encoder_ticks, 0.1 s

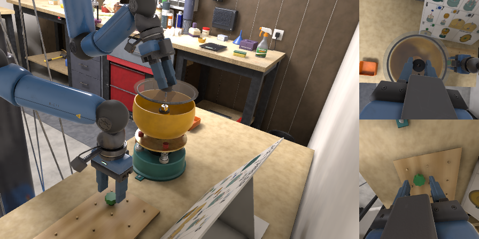R joints -19 20 65 0 -85 -71, 528 -61 53, 0 0 -100, 100 -1 0, 52. L joints -5 4 126 0 -100 0, 519 174 293, 50 -5 -86, -9 -100 0, 33. Torso joints 845. Camera 904 -464 572, -40 79 -47, 85 51 12
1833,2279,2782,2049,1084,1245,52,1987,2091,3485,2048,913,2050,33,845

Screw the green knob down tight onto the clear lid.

1833,2288,2730,2049,1128,1245,52,1987,2082,3476,2048,932,2050,0,845
